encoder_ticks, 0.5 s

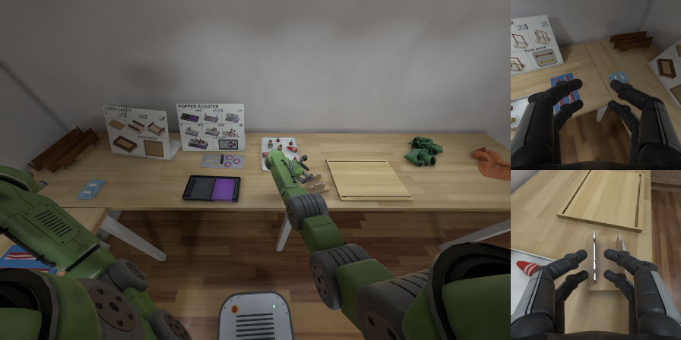R joints -9 30 33 16 100 96 -24, 662 -302 104, 17 -75 -64, -97 -22 0, 24, tips 18 -20 146, 18 20 147, -18 20 147, -18 -20 147. L joints 51 -11 77 67 140 94 -108, 414 682 378, 35 74 -58, 91 -43 0, 40, tips 18 28 147, 18 -28 147, -18 -28 147, -18 28 147. Torso joints 821. Base. Camera 111 -2 804, 65 -3 -76, -5 -100 0
1949,2386,2429,2234,3185,3140,1779,24,18,-20,146,18,20,147,-18,20,147,-18,-20,147,2625,1920,2921,2810,3642,3117,825,40,18,28,147,18,-28,147,-18,-28,147,-18,28,147,821,0,0,2048

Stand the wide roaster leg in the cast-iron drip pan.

1946,2459,2291,2230,3198,3084,1859,24,18,-20,146,18,20,147,-18,20,147,-18,-20,147,2625,1905,2969,2770,3646,3109,829,40,18,28,147,18,-28,147,-18,-28,147,-18,28,147,814,0,0,2048
